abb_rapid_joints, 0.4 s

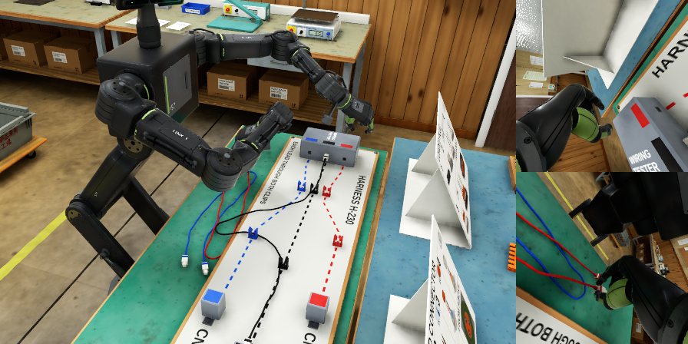R joints 67 8 -81 92 107 -89 -107, 294 83 68, -2 30 -95, -100 -6 0, 1, tips 14 35 124, 19 58 126, 6 44 70, -10 40 62, -21 39 56. L joints 88 38 -96 87 41 -80 45, 614 284 128, 1 52 -85, -100 1 0, 19, tips 15 -23 124, 16 -71 125, 6 -44 74, -10 -40 66, -22 -39 60. Torso joints 415. Base. Camera 723 -1133 884, -26 79 -56, 95 32 2
T_ROB_R: MoveAbsJ [67.4,7.8,-80.6,92.0,107.3,-88.8,-106.8], vmax, fine, tool0;
T_ROB_R: g_MoveTo 1.1;
T_ROB_R: Set_thumb [13.9,34.9,123.9];
T_ROB_R: Set_index [19.3,58.5,126.0];
T_ROB_R: Set_middle [6.3,43.6,70.2];
T_ROB_R: Set_ring [-9.8,40.0,62.0];
T_ROB_R: Set_little [-20.8,39.5,56.1];
T_ROB_L: MoveAbsJ [87.8,38.4,-95.7,87.5,40.7,-80.2,45.3], vmax, fine, tool0;
T_ROB_L: g_MoveTo 19.1;
T_ROB_L: Set_thumb [15.1,-23.2,124.3];
T_ROB_L: Set_index [15.5,-70.9,125.2];
T_ROB_L: Set_middle [6.2,-43.6,73.7];
T_ROB_L: Set_ring [-9.8,-40.4,66.2];
T_ROB_L: Set_little [-21.6,-38.8,59.7];
Set_torso [414.6];
Set_base [0.0,0.0,0.0];

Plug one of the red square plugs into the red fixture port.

T_ROB_R: MoveAbsJ [67.7,26.8,-73.0,104.4,107.0,-80.8,-89.0], vmax, fine, tool0;
T_ROB_R: g_MoveTo 0.0;
T_ROB_R: Set_thumb [18.5,53.0,117.8];
T_ROB_R: Set_index [19.6,39.9,118.7];
T_ROB_R: Set_middle [6.3,43.6,66.2];
T_ROB_R: Set_ring [-9.8,41.1,58.1];
T_ROB_R: Set_little [-20.8,40.0,53.0];
T_ROB_L: MoveAbsJ [87.8,38.6,-95.7,87.5,40.7,-80.2,45.2], vmax, fine, tool0;
T_ROB_L: g_MoveTo 18.8;
T_ROB_L: Set_thumb [15.0,-23.3,124.3];
T_ROB_L: Set_index [15.9,-71.3,125.3];
T_ROB_L: Set_middle [6.1,-43.8,73.9];
T_ROB_L: Set_ring [-9.9,-40.4,66.3];
T_ROB_L: Set_little [-21.5,-38.8,59.7];
Set_base [-0.2,-0.1,0.0];
